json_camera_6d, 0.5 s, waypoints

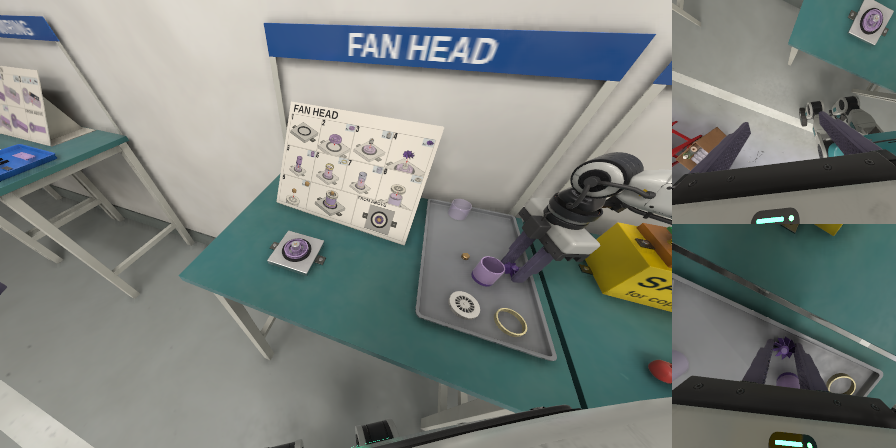R 425 107 535, 0 71 70, -5 70 -71, 39. L -391 70 193, 0 71 71, 99 -12 12, 128. Base. Head -10 45. Camera 1271, 0 -71 -71
{"right": {"position": [0.425, 0.107, 0.535], "rotation": [0.999, 0.034, -0.038, -0.051, 0.703, -0.710], "gripper": 0.039}, "left": {"position": [-0.391, 0.070, 0.193], "rotation": [-0.172, -0.696, 0.697, 0.985, -0.122, 0.122], "gripper": 0.128}, "base": [0.000, 0.000, 0.000], "head": [-0.173, 0.785]}

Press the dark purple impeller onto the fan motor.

{"right": {"position": [0.425, 0.079, 0.507], "rotation": [0.999, 0.034, -0.037, -0.051, 0.704, -0.709], "gripper": 0.028}, "left": {"position": [-0.391, 0.070, 0.193], "rotation": [-0.172, -0.696, 0.697, 0.985, -0.122, 0.122], "gripper": 0.128}, "base": [0.000, 0.000, 0.000], "head": [-0.173, 0.785]}
